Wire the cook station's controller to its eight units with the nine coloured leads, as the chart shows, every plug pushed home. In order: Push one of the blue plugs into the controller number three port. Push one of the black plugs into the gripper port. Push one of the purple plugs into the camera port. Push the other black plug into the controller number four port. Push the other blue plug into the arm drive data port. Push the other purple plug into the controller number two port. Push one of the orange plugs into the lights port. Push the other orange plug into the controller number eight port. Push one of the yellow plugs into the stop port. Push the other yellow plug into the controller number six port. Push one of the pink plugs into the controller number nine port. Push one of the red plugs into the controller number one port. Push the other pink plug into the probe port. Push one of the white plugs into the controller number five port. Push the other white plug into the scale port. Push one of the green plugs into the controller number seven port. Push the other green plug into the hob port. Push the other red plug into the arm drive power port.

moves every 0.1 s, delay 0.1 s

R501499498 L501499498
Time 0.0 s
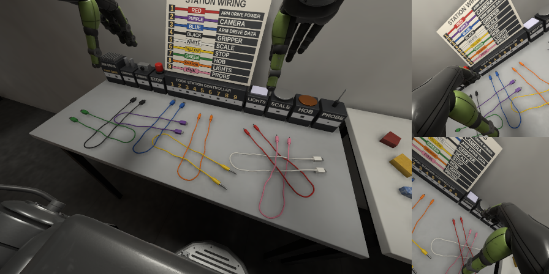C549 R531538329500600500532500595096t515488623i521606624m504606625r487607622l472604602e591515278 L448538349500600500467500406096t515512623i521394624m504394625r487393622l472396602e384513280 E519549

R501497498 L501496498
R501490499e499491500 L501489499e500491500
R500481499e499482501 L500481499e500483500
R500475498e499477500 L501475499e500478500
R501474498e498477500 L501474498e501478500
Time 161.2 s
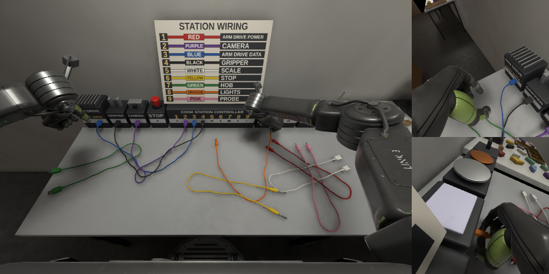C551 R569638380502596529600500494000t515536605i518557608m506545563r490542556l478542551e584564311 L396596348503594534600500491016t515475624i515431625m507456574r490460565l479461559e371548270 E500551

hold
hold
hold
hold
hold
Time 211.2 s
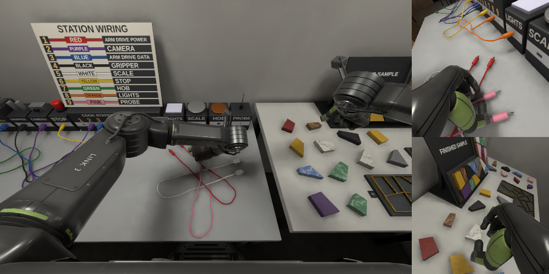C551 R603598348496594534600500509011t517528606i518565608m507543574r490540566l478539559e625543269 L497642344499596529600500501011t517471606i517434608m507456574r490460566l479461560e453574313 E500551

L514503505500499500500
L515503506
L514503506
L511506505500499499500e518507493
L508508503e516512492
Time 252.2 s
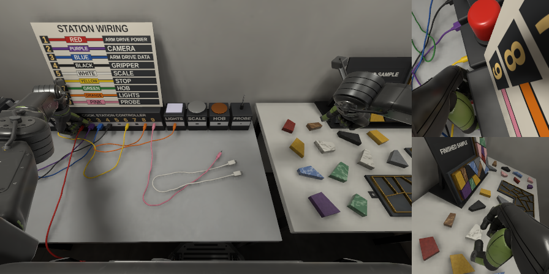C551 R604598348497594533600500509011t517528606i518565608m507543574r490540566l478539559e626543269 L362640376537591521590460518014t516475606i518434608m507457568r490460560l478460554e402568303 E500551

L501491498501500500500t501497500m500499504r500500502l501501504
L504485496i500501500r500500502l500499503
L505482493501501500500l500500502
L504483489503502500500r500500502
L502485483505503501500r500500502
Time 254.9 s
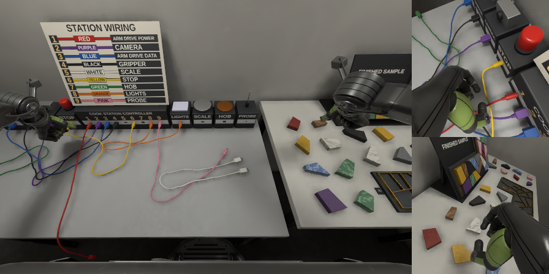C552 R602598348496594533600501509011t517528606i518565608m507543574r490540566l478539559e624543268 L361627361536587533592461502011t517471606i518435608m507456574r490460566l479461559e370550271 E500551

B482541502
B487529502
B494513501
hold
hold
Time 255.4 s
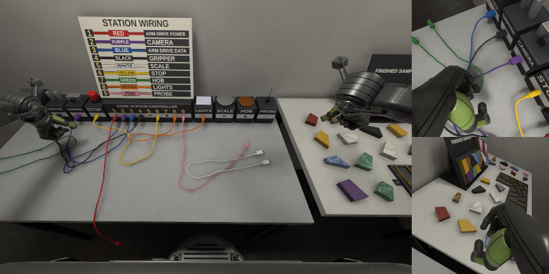C551 R605597349497594534600500509011t517528606i518565608m507543574r490540566l478539559e629543270 L364628362537587533592460501011t517471606i518435608m507456574r490460566l479461559e376550274 E500551

hold
hold
hold
hold
hold
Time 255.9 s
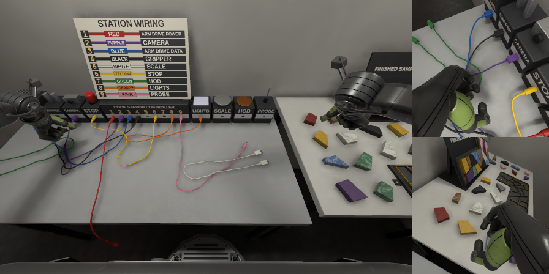C551 R603598348496594534600500510011t517528606i518565608m507543574r490540566l478539559e626543269 L362627361536587533592461502011t517471606i518435608m507456574r490460566l479461559e372551272 E500551

hold
L514499506500501500500
L526500513500502500500
L537501519500503501500
L543502523499504501500
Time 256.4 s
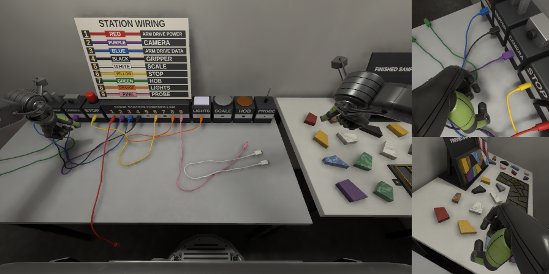C551 R604598348497594534600500509011t517528606i518565608m507543574r490540566l478539559e626543269 L368628365537587533592461500011t517471606i518435608m507456574r490460566l479461559e374551275 E500551

L547505525499505500500
L544509523500506500500
L533512517500507500500
L522513511500507500500
L510508505
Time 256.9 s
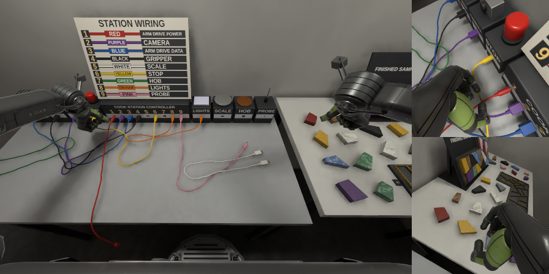C551 R603598348496594533600500509011t517528606i518565608m507543574r490540566l478539559e626543269 L390632376540588528592461491011t517471606i518435608m507456574r490460566l479461559e382553288 E500551

L503502501501501500500
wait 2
R500499499
hold
L499499499
L499499500
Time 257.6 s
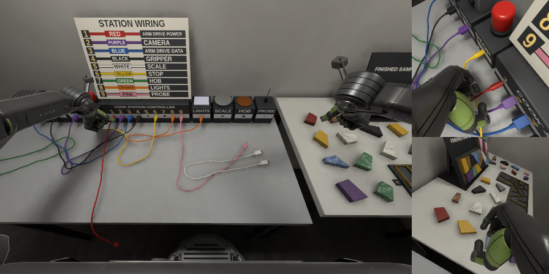C551 R603598348497594534600500509011t517528606i518565608m507543574r490540566l478539559e626543269 L393635378541587527591461488011t517471606i518435608m507456574r490460566l479461559e384554290 E500551

hold
hold
hold
L500499504
L500499509
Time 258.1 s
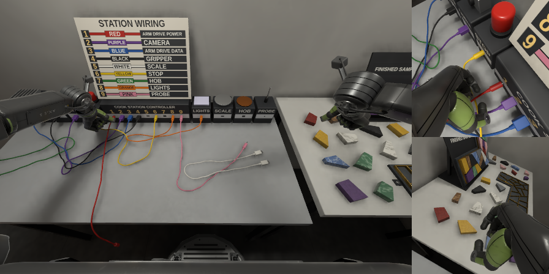C551 R603598348497594534600500509011t517528606i518565608m507543574r490540566l478539559e626543269 L392635378540587527591461488011t517471606i518435608m507456574r490460566l479461559e384554291 E500551

L500499514
L500500516
L500504514
L499508510
L499508506
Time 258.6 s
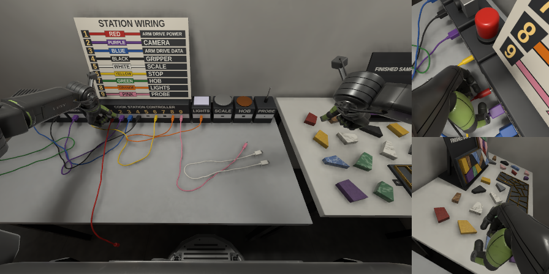C551 R603598348497594533600500509011t517528606i518565608m507543574r490540566l478539559e626543269 L392637386541587526591461488011t517471606i518435608m507456574r490460566l479461559e390557296 E500551

L500505503
L500502500
hold
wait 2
Lt500495500i500505500
hold
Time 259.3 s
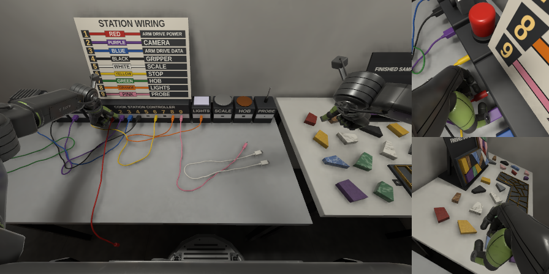C551 R603598348497594534600500509011t517528606i518565608m507543574r490540566l478539559e626543269 L392639387541587527591461488011t517471606i518435608m507456574r490460566l479461559e393559298 E500551

Li500505500
Li500500499
Lt500499500i500499500
Lt500498500i500499500
Lt500497500
Lt500497500
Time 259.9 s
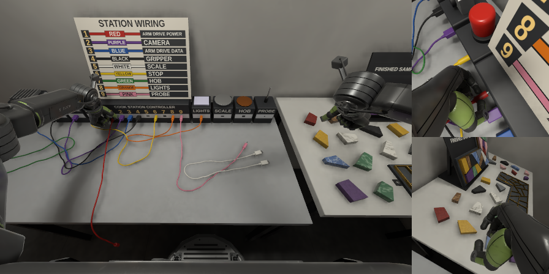C551 R603598348497594534600500509011t517528606i518565608m507543574r490540566l478539559e626543269 L392639387541587527591461488003t517465607i518438608m507456574r490460566l479461559e393559298 E500551

Lt500497500
hold
Lt501500498i501504498
Lt501494495i501509495m500500498r500499498l500500498
Li501509495m500500497r500500497l501500497
L500499499500501500500t501493496i502508496m500500497r500500497
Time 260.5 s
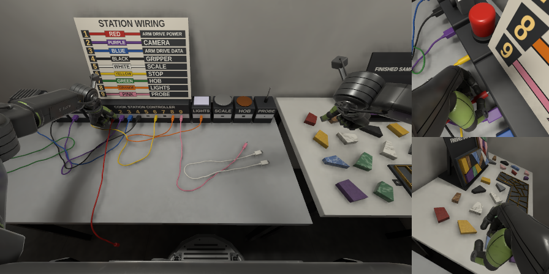C551 R603598348497594534600500509011t517528606i518565608m507543574r490540566l478539559e626543269 L392639387541587527591461488001t518463606i518440607m507456573r490460565l478461559e393559298 E500551

Lt501492496i502509496m500500497r500500497l501499497
Lm500500497r500500497
Lt501491495i501510496m500500497r500500497l500499498
Lt501489493i502512494m500500497r500500497l500500498
L501498499t502487492i503513493m500500497l500500498
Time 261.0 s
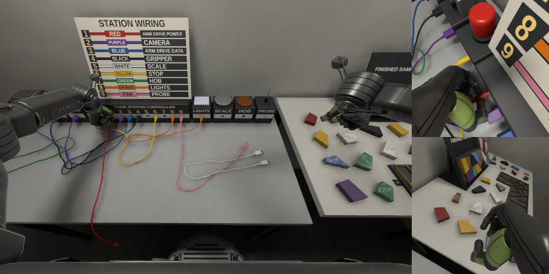C551 R603598348497594534600500509011t517528606i518565608m507543574r490540566l478539559e626543269 L392639387541587526591461487000t518463606i518440607m507456568r490460560l479460554e393559298 E500551

Lt502486491i503514492m500500497r500499497l500499498
L503497502501499500500t501486491i501516490m500500497
L504496507501497500500m500499498l500499499
L505497510500495500500r499499499l500499499
L504497511501495500500t505487492
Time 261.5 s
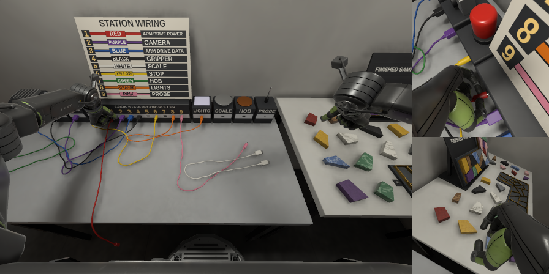C551 R604597348497594534600500509011t517528606i518565608m507543574r490540566l478539559e627543269 L392639388540588527592461490000t515462605i520440608m507456563r490459557l478459552e395560300 E500551

L503497511501496500500
hold
L501497503501502500500
L501497498501506500500r500499499
L500497496501507500500
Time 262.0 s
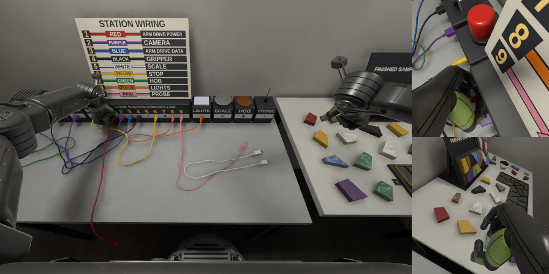C551 R603598349497594534600500509011t517528606i518565608m507543574r490540566l478539559e626543270 L392639391538588529592461495000t516462605i518441607m507455563r490458556l478458551e398561303 E500551

hold
hold
Lt502489495i502511494
Lt501496498i501504498
L501497498t500501500i500499500
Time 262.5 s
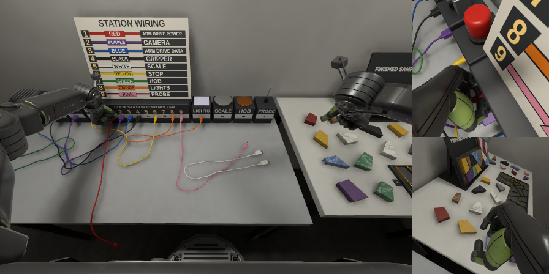C551 R603598348497594533600500509011t517528606i518565608m507543574r490540566l478539559e626543269 L392639389540587527592461489000t518462605i518441607m507455563r490457556l478458551e396560300 E500551

Lt500504501i500497500
Lt500506500i500496499
Lt500507501i500496499m500501505r500501504l500502504
Lt500505501i499497500m500500506l500501503
Lm500500506r500502506l501502505
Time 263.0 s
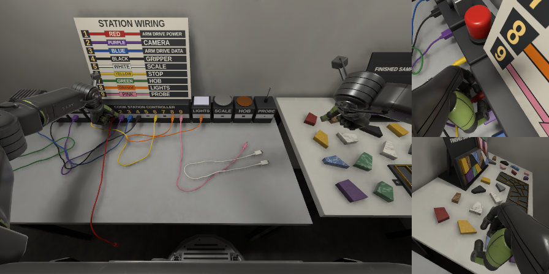C551 R603598348497594534600500509011t517528606i518565608m507543574r490540566l478539559e626543269 L393639389540587527592461489008t518468606i518436607m507455564r490458557l478459552e395560300 E500551

L500497498t500502500m499500506r500501503l501500503
L501487493m499501505r500500502l500500503
L501476486500499501500r500500502l500500502e485478489
L503471474500496502500e477473481
L506472462499495504500r500500502l500500501
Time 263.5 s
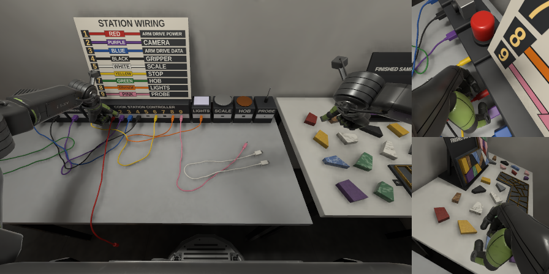C551 R603598348497594533600500509011t517528606i518565608m507543574r490540566l478539559e626543268 L393634387539588527592462489012t518472606i517434608m506456573r490459563l478460557e391555297 E500551

L507475455499494506500r500500502l501500501
L507478454499493506500r500500502
L508484452499492506500
L508489451498492507500l500501501
L508495450498492507500
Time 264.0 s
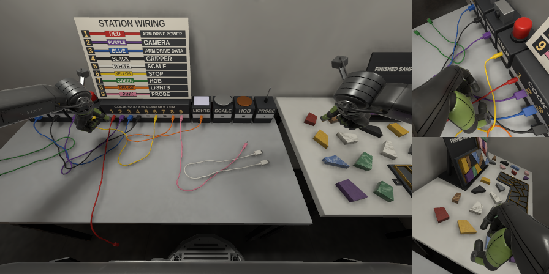C551 R603597348497594534600500509011t517528606i518565608m507543574r490540566l478539559e626543269 L396622365526591531596472501012t518472606i517434608m506457574r490460565l479460559e378545283 E500551

L508498450498492507500e491497484
L508500449498492507500
L508502449497492507500
L507508451497492507500
L507514453497492507500
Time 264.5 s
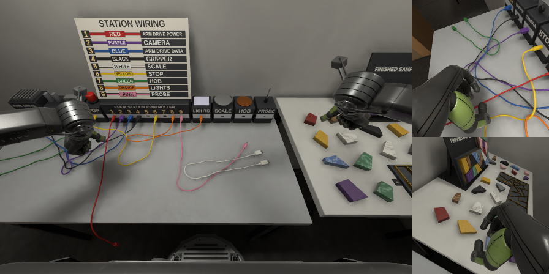C551 R603598348496594534600500509011t517528606i518565608m507543574r490540566l478539559e626543269 L399620338509594532598485515012t518472606i517434608m506457574r490460566l478461560e373545273 E500551

L507520454497492507500
L506523455498492506500e504509507
L506525456498492505500
L506524459498491504500
L505521467498491503500
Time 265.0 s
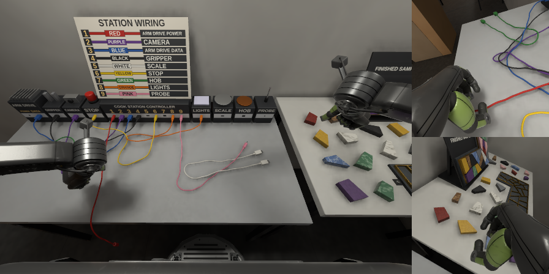C551 R603597348497594533600500509011t517528606i518565608m507543574r490540566l478539559e626543269 L402631314493595529595497530012t518472606i517434608m506457574r490460566l478461560e373549274 E500551

L503516478499493501500
L501509488499496500500
L500503495
hold
hold
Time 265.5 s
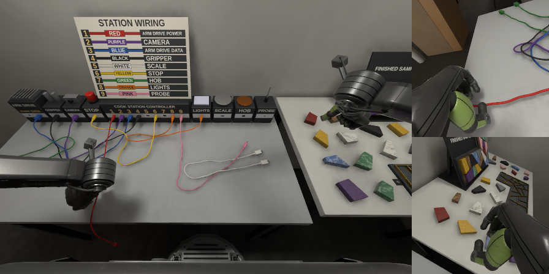C551 R603597348497594534600500509011t517528606i518565608m507543574r490540566l478539559e626543269 L403638303488596527592500540012t518472606i517434608m506457574r490460566l478461560e375554277 E500551

L501504500
L501510500500501500500
L501514499500502500500
L501515499500502500500e501512501
L501516499
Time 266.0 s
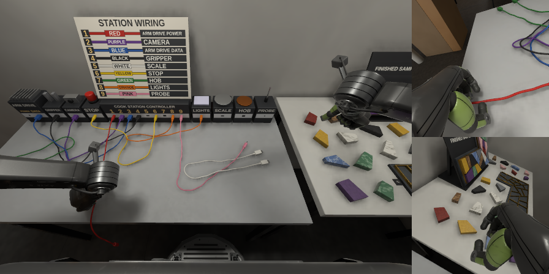C551 R603597348496594534600500509011t517528606i518565608m507543574r490540566l478539559e626543269 L404643303489596527593500538012t518472606i517434608m506457574r490460566l478461560e376555279 E500551

L500515499
L500511499
L500506499
hold
L500500499
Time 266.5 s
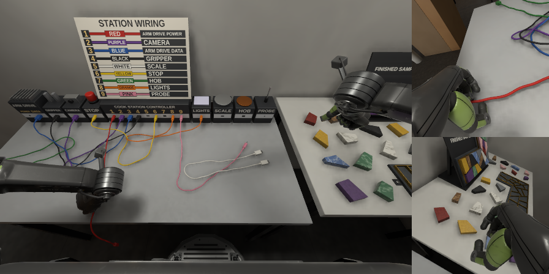C551 R603598348496594534600500509011t517528606i518565608m507543574r490540566l478539559e626543269 L404650303489596527593500537012t518472606i517434608m506457574r490460566l478461560e377561280 E500551

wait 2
L500499499500501500500t500495500i501505500
hold
Li501505500
Li500505500
Li500505500
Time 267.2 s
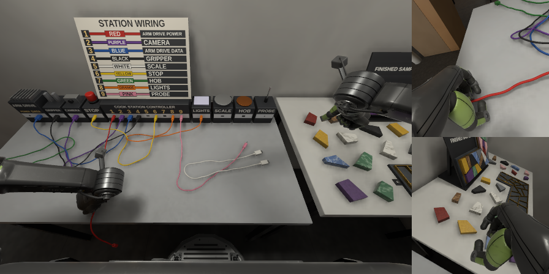C551 R603597348496594534600500509011t517528606i518565608m507543574r490540566l478539559e626543269 L404650303489596527593500536005t518467606i518438608m506456574r490460566l478461560e377561280 E500551

Lt499498500i500505500
Lt500497500i501505500
Lt500496500i501505500
Li501505500
Lt500497500i500505499
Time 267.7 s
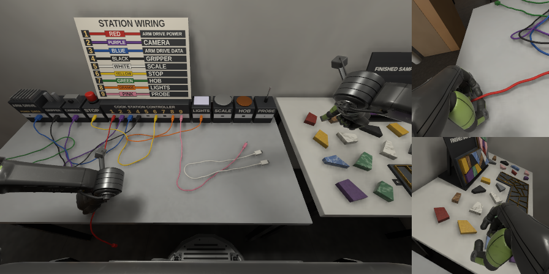C551 R603597348497594534600500509011t517528606i518565608m507543574r490540566l478539559e626543269 L404650303489596527593501536000t518464607i519446608m506456574r490460566l478461560e377561280 E500551

Lt500497499i501505498
Lt500495499i501505498
Lt500498498i500503498
Lt500495497i500506496m500500498r500500499l501499498
Lt500493496i501507495m500500497r500500497
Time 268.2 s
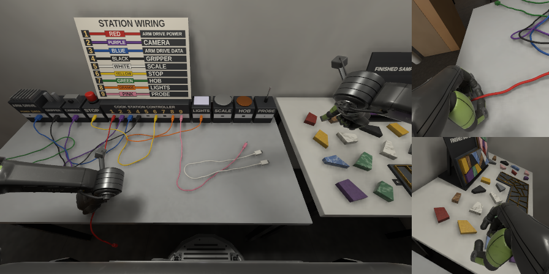C551 R603597348496594534600500509011t517528606i518565608m507543574r490540566l478539559e626543269 L404649303489596527593501536000t518463607i519448609m506456574r490460566l478461560e377561280 E500551

Lm500500497l501500497
Lm500500497r500500497l500500497
Lm500500497r500500497
Lm500500497r500500497l500500498
Lm500500497r500500497l501499498
